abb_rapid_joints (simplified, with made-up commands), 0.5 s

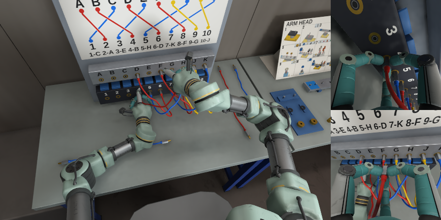R joints 76 29 -57 120 70 -116 -132, 617 -101 1133, 87 13 -48, -19 -81 -56, 9, tips 0 -15 131, 11 4 131, -11 4 131. L joints 60 15 -88 80 -9 -73 -54, 722 25 918, 99 -8 -7, 7 9 99, 15, tips 0 17 131, 14 -5 131, -13 -5 132. Torso joints 354. Base. Camera 95 76 1698, 55 -16 -82, -23 -97 3
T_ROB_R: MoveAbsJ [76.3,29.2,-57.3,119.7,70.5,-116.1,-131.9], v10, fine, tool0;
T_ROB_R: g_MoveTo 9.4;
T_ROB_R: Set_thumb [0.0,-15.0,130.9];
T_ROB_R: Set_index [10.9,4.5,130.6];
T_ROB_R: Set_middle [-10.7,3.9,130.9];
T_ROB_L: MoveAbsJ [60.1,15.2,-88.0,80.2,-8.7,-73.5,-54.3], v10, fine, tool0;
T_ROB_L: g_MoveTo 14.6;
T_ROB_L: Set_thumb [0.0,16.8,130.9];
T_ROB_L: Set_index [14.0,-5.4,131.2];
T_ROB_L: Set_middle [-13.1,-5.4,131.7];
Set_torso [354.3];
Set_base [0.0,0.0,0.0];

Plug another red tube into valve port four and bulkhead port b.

T_ROB_R: MoveAbsJ [76.3,28.8,-57.4,119.4,70.5,-116.3,-131.8], v10, fine, tool0;
T_ROB_R: g_MoveTo 0.0;
T_ROB_R: Set_thumb [0.0,-7.4,126.4];
T_ROB_R: Set_index [1.8,-2.6,122.1];
T_ROB_R: Set_middle [-2.4,-3.7,123.9];
T_ROB_L: MoveAbsJ [57.8,19.2,-87.0,89.0,-7.8,-78.6,-55.2], v80, fine, tool0;
T_ROB_L: g_MoveTo 41.2;
T_ROB_L: Set_thumb [0.0,28.9,132.4];
T_ROB_L: Set_index [24.0,-13.0,132.2];
T_ROB_L: Set_middle [-24.9,-14.1,131.8];
Set_base [0.1,0.0,0.0];
